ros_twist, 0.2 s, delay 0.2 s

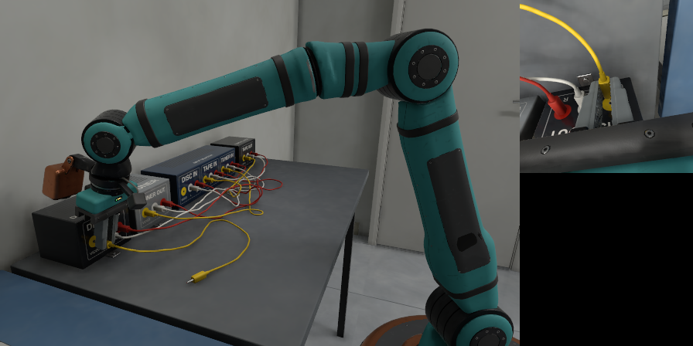R 820 230 857, 23 -4 -97, 13 99 0, 12. Camera 361 769 1198, 24 -93 -29, -97 -25 1

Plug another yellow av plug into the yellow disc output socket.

twist: {linear: {x: 0.023, y: -0.004, z: 0.001}, angular: {x: 0.00, y: 0.00, z: 0.00}}
gripper: {position: 0.000}
